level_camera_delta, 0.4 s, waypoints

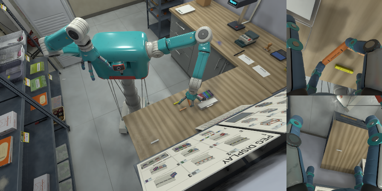R -286 525 542, 0 100 0, 100 0 -7, 126, tips 0 -73 123, 72 0 123, 0 72 123, -72 0 123. L 273 971 575, 0 100 -6, 11 -6 -99, 56, tips 0 35 123, 83 0 119, 0 -35 123, -79 0 120. Base. Camera 1027, -7 83 56, 100 8 0

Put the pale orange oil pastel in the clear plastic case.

R500500500 L573508547498469499485t500494498i503500498m500508498r500500500 B500500500
